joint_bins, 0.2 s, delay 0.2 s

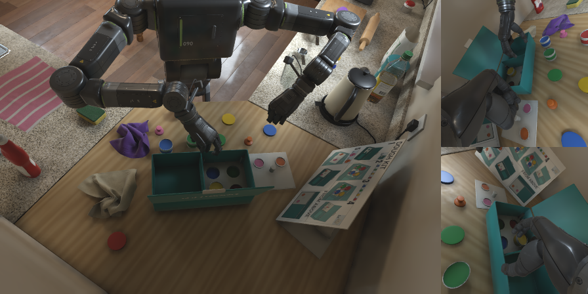R joints 78 39 -80 116 65 -63 30, 424 -36 147, 0 0 -100, 66 75 0, 69, tips 15 5 124, 24 89 126, 6 89 125, -10 40 66, -21 39 60. L joints 90 74 -87 121 106 -53 -22, 380 211 193, 4 -8 -100, -43 90 -9, 0, tips 21 -44 80, 17 -47 124, 6 -44 75, -10 -40 67, -22 -39 60. Torso joints 392. Base. Camera 926 -199 988, -49 22 -85, 22 97 12

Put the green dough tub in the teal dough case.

118 138 124 141 124 138 131 198 128 128 128 128 128 128 128 128 128 128 128 128 128 128 128 128 128 128 128 128 128 128 0 128 128 128 128 128 128 128 128 128 128 128 128 128 128 128 128 128 128 128
